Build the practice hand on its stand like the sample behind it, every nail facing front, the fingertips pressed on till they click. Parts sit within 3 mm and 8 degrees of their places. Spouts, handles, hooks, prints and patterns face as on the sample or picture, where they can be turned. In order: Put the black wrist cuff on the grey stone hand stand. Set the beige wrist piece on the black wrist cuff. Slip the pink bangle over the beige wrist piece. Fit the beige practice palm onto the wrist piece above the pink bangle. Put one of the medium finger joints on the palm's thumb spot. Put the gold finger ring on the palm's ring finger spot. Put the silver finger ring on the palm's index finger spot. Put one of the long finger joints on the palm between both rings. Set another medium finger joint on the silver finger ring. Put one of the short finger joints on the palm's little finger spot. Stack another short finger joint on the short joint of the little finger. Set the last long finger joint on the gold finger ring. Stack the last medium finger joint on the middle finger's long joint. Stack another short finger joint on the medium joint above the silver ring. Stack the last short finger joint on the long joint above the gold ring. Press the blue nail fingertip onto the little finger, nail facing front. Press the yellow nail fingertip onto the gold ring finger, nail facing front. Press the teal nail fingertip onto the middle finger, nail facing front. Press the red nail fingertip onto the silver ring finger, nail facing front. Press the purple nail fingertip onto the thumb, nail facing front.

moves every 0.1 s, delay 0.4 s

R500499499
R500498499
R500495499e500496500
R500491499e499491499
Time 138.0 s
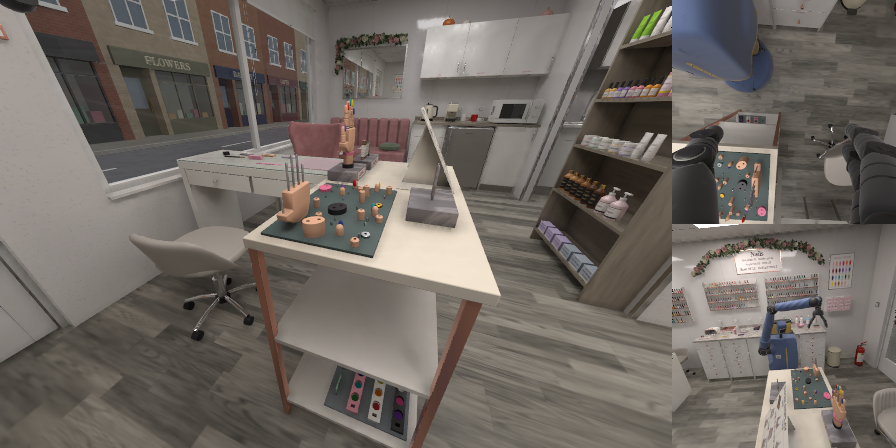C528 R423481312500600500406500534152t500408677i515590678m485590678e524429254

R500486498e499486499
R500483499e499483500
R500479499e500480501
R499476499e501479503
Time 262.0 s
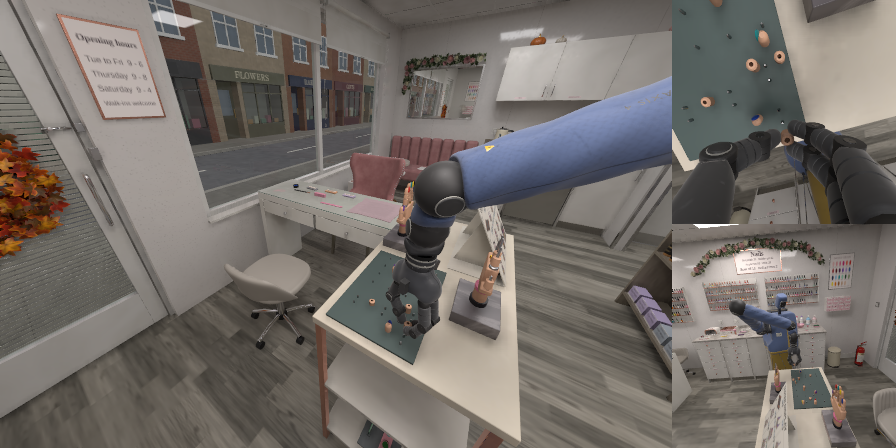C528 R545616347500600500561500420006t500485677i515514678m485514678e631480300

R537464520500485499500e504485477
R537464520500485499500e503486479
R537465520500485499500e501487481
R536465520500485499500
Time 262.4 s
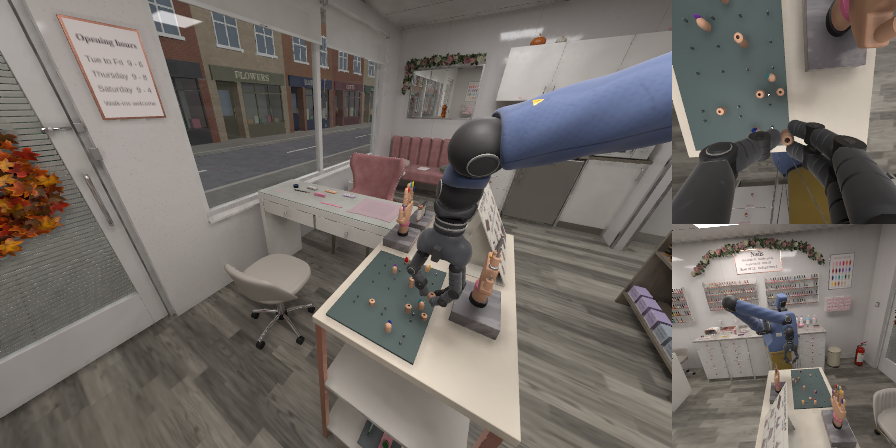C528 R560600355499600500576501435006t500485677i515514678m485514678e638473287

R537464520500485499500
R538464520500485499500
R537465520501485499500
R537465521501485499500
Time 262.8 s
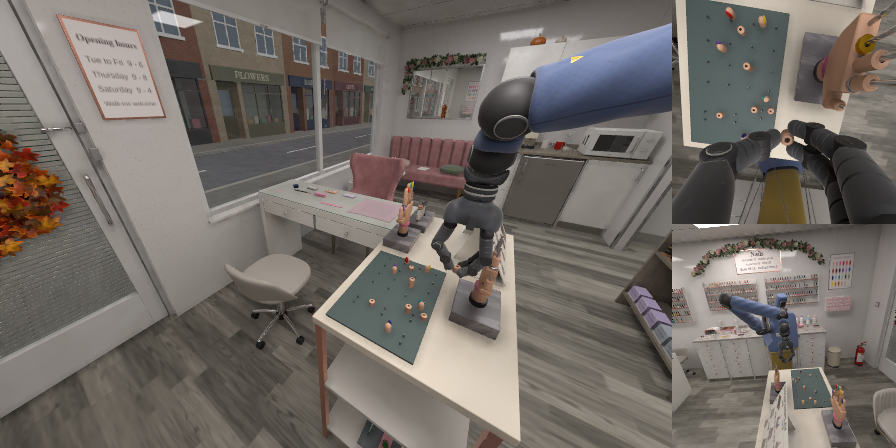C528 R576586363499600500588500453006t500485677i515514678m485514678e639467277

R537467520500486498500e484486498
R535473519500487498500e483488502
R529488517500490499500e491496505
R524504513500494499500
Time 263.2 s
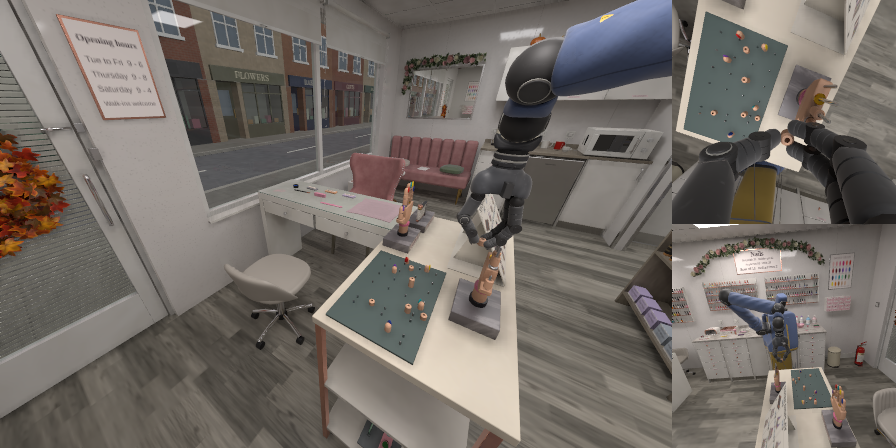C528 R593571372499600500596501473006t500485677i515514678m485514678e638462272

R515522508e511516512
R505531503e523527513
R500528500e522525510
R498519499
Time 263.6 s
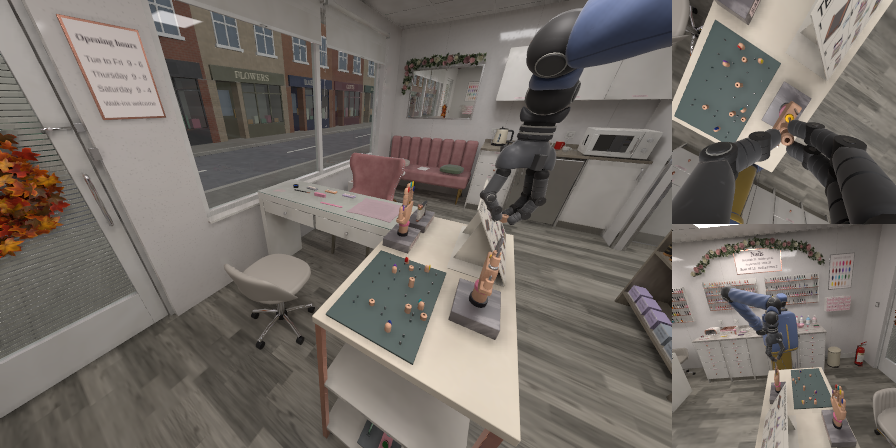C528 R608561380500600500600500491006t500485677i515514678m485514678e632457271

R497508498
R497503499
R498501499
hold
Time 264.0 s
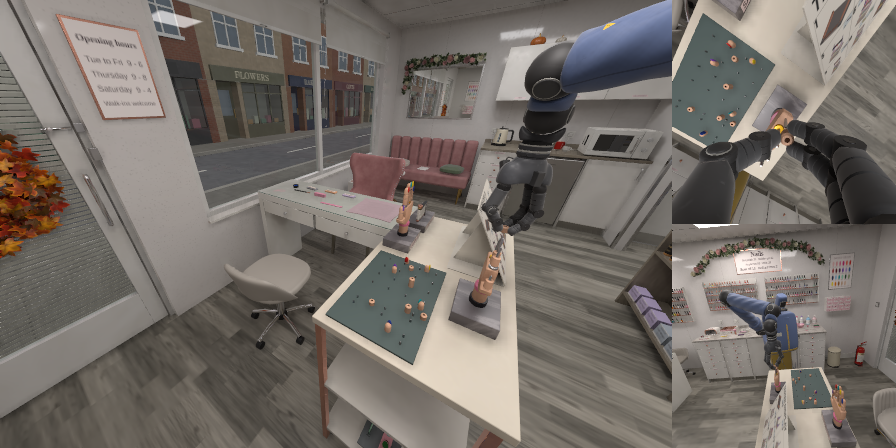C528 R612572382500600500600500493006t500485677i515514678m485514678e638465275

R499500499
hold
hold
hold
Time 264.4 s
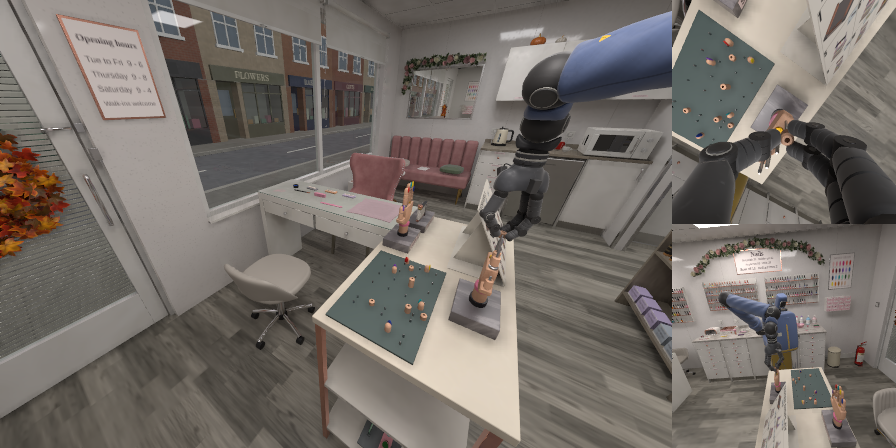C528 R612575382501600500600499493006t500485677i515514678m485514678e640467276

R498500500
R498502501
R498504501
R498504500
R499504499
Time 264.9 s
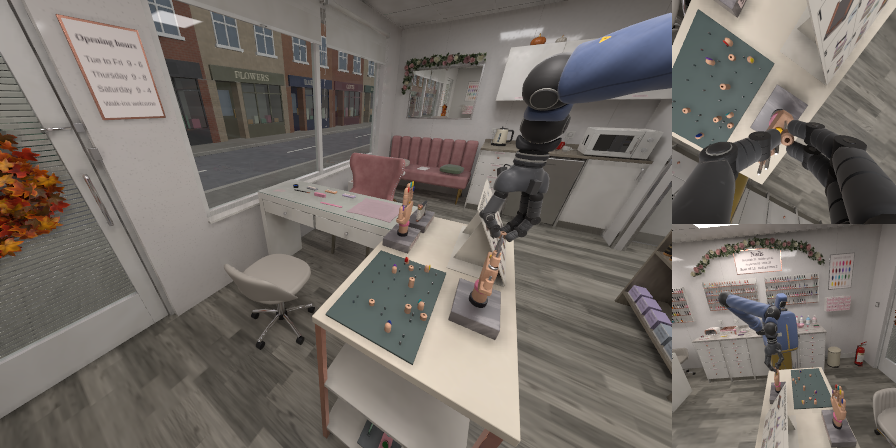C528 R612575382501600500600499493006t500485677i515514678m485514678e640467276

R499504499
R499504499
hold
R498499500
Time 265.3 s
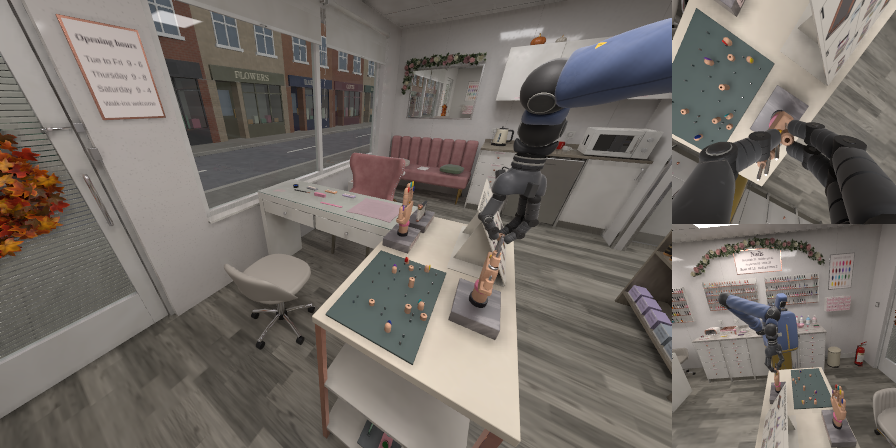C528 R612578383501600500600499493006t500485677i515514678m485514678e640468277

hold
hold
R499509499
R499520499
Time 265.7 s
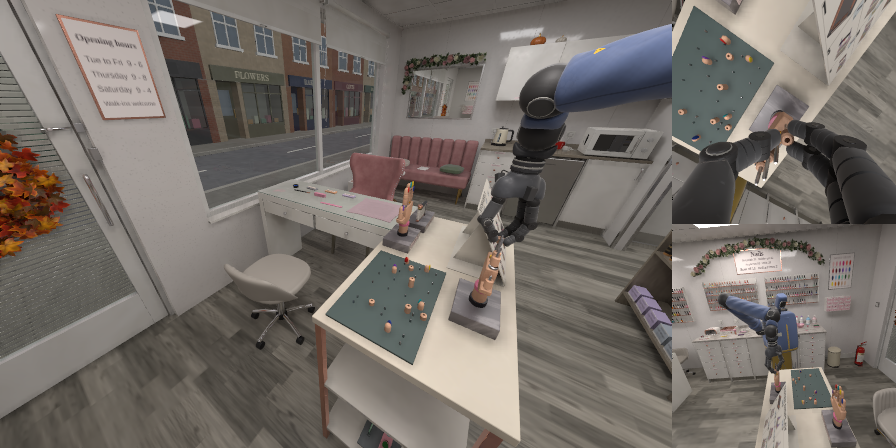C528 R612579383501600500600499493006t500485677i515514678m485514678e641469278

R499524500
R499519500i500499500m500498500e511517507
R498510499t500501500m500499500e510514505
R498504499t500499500i500501500m500501500
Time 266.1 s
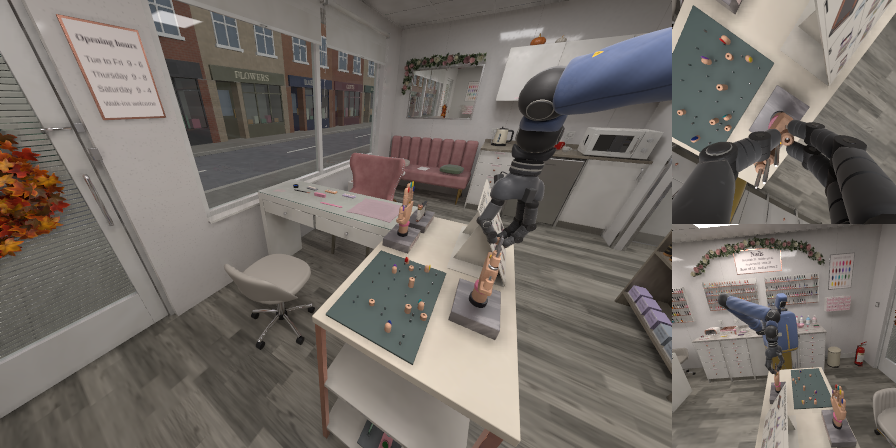C528 R612582383501600500600499493006t500485677i515514678m485514678e641469278

Rt500498500i500502500m500502500
Rt500496500i500504500m500504500
Rt500496500i500504500m500504500
hold
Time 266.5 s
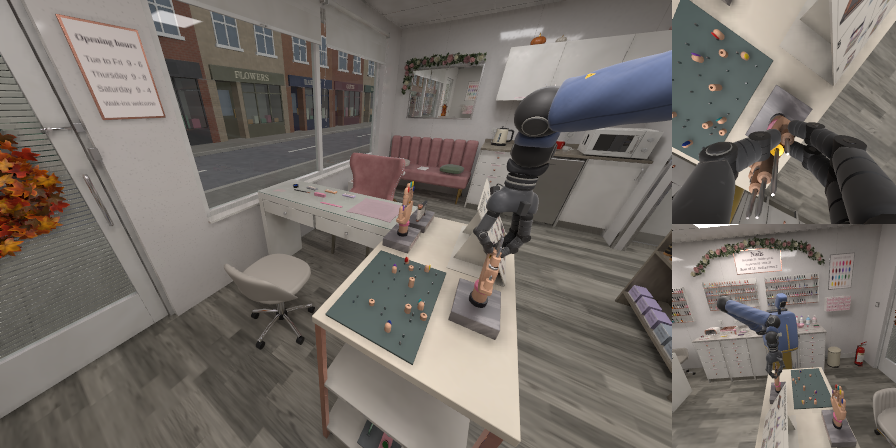C528 R612589383501600500600499493007t500485677i515514678m485514678e645475280

Ri500501500
R499496499
R499486499m500501500
R498473499
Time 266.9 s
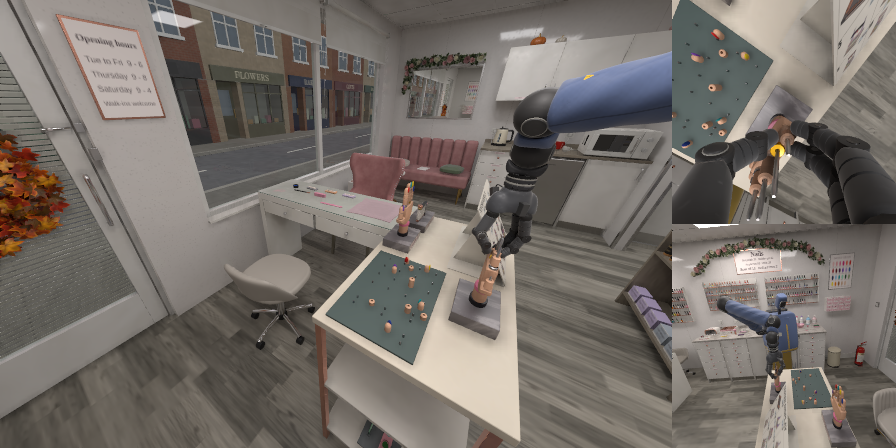C528 R611589383501600500600499493015t500480677i515518678m485518678e645475281

R497461500
R496457501
R490467508
R483486515500500500500t500498500i500502500m500501500
R475511523
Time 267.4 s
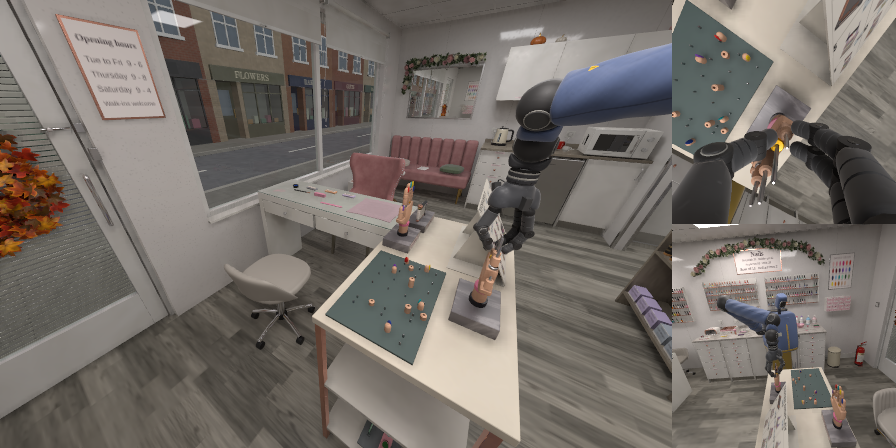C528 R611584383501600500600499493016t500480677i515518678m485519678e644473279

R471528527m500501500e485514534
R469539527
R469539527
R469539526
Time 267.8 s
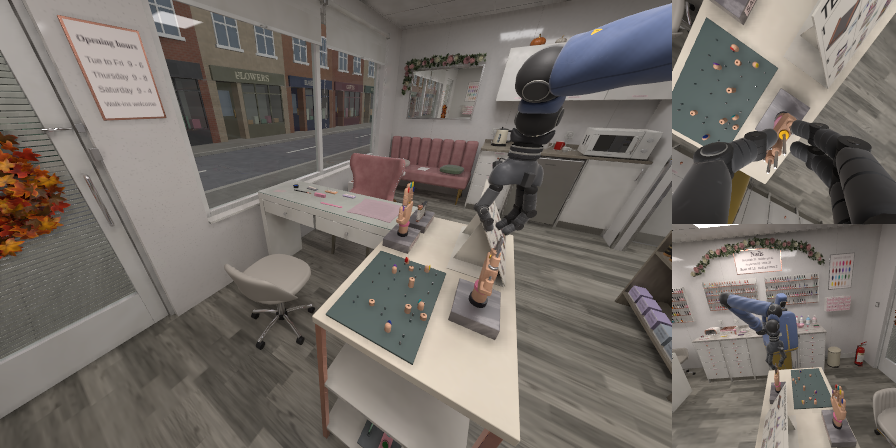C528 R608572386500600500600500493017t500480677i515519678m485519678e638468280

R468540526
R470540526
R470540527
R469541527
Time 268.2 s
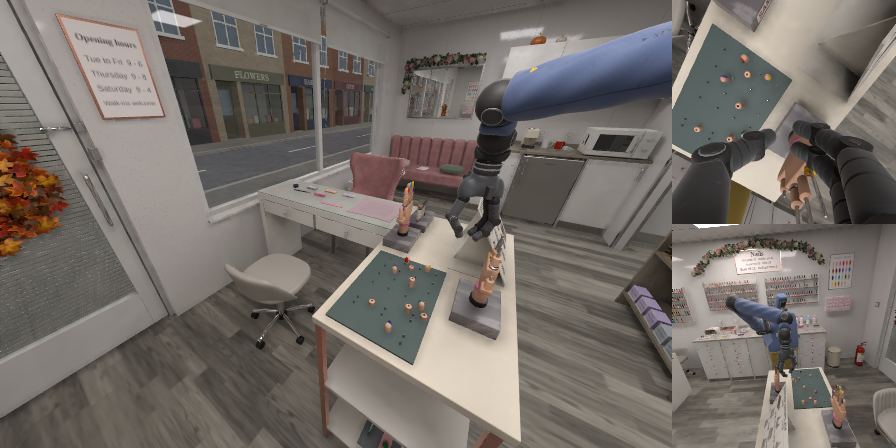C528 R596586398501600499600499493019t500478677i515520678m485520678e631474295

R470540526
R473536523501500501500
R478530520
R485522513
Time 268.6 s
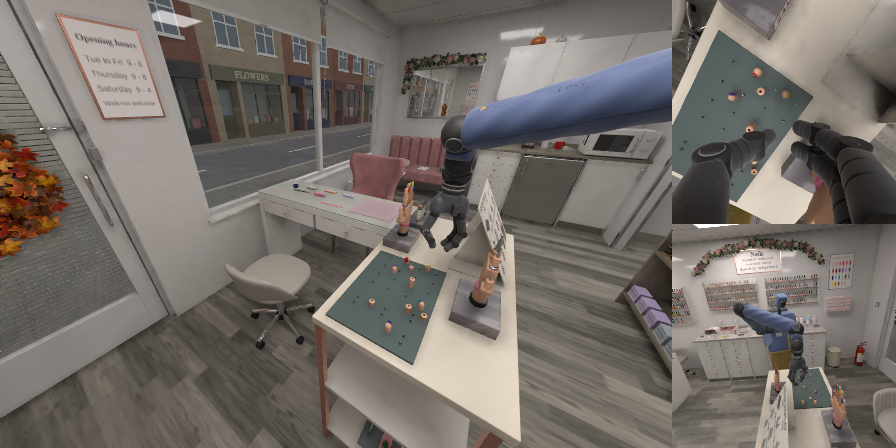C528 R584603409501600499600499493019t500478677i515520678m485520678e624485310

R491514507
R495507502
R498502500
R499500499
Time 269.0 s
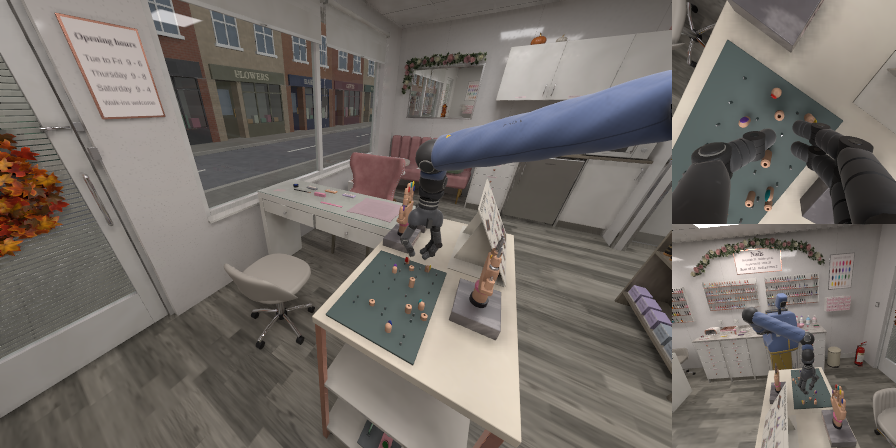C528 R573619419500600499600500493019t500478677i515520678m485520678e616496322

hold
hold
hold
hold
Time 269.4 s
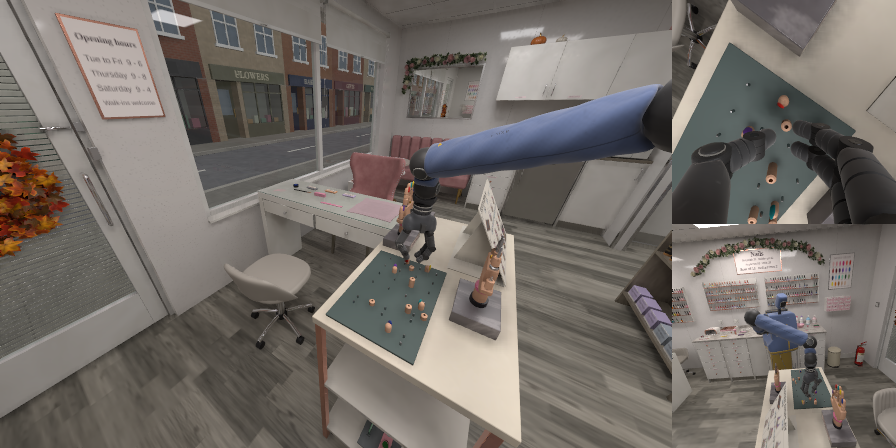C528 R571623421500600500600500494019t500478677i515520678m485520678e614499325

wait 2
R500499500
hold
R499499499
hold
R499499499
R499506499
R499513499500500499500
